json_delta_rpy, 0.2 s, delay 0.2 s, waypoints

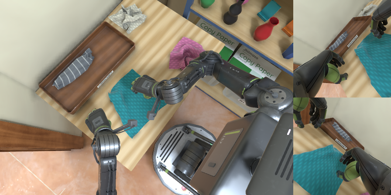R 448 -43 103, 6 1 -100, 100 7 6, 30, tips 15 24 124, 21 70 125, 4 69 125, -13 70 122, -27 72 109. L 496 141 119, 5 -1 -100, -93 36 -5, 30, tips 15 -24 125, 21 -69 126, 4 -70 125, -12 -70 122, -28 -72 109. Base. Camera 297 136 933, 14 -21 -97, -81 -59 1

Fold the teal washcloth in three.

{"right": {"position": {"x": 5.2, "y": -36.8, "z": 1.9}, "rotation": {"roll": -0.2, "pitch": 0.4, "yaw": -3.7}, "thumb": {"thumb_x": 0.4, "thumb_y": 1.6, "thumb_z": 0.0}, "index": {"index_x": 0.0, "index_y": 0.1, "index_z": 0.0}, "middle": {"middle_x": 0.0, "middle_y": -0.4, "middle_z": 0.0}, "ring": {"ring_x": 0.0, "ring_y": -0.6, "ring_z": 0.0}, "little": {"little_x": -0.1, "little_y": -0.7, "little_z": 0.0}}, "left": {"position": {"x": -9.0, "y": -14.5, "z": -6.3}, "rotation": {"roll": 0.2, "pitch": 0.2, "yaw": -0.3}, "grip": 0.31, "thumb": {"thumb_x": 0.8, "thumb_y": 0.5, "thumb_z": 0.0}, "index": {"index_x": 0.0, "index_y": -0.1, "index_z": 0.0}, "middle": {"middle_x": -0.1, "middle_y": -0.8, "middle_z": 0.1}, "ring": {"ring_x": 0.0, "ring_y": -0.4, "ring_z": 0.0}, "little": {"little_x": 0.1, "little_y": -0.2, "little_z": 0.0}}, "base": {"forward": 0.7, "left": 0.3, "turn_left": 0.0}}
